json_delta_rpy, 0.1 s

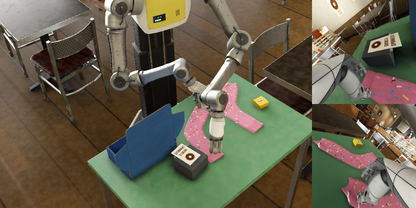R 450 36 54, 0 0 -100, 72 69 0, 46, tips 13 20 134, 25 81 136, 6 82 135, -11 82 131. L 730 -63 54, 0 0 -100, -87 49 0, 45, tips 14 -20 134, 25 -82 135, 6 -81 135, -11 -82 131. Base. Camera 1817 -717 1536, -68 25 -69, 40 91 -8

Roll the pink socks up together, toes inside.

{"right": {"position": {"x": 0.3, "y": 0.1, "z": -5.2}}, "left": {"position": {"x": -0.3, "y": -0.1, "z": -5.4}}}
